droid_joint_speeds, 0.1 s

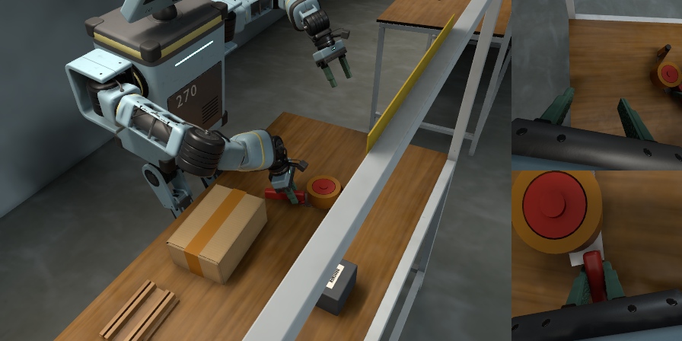R joints 92 9 -121 96 54 -55 -95, 422 5 22, 31 12 -94, 35 -94 0, 22. L joints 84 92 -79 130 -108 57 28, 402 391 253, 53 -14 -84, -26 -97 0, 70. Torso joints 506. Base. Camera 918 -818 967, -47 60 -65, 83 54 -10

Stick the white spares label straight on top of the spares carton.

[0.00, 0.00, 0.02, -0.08, 0.18, 0.06, -0.15, 0.59, 0.00, 0.00, 0.00, 0.00, 0.00, 0.00, 0.00, 0.36, -0.001, 0.000, 0.000, 0.00]
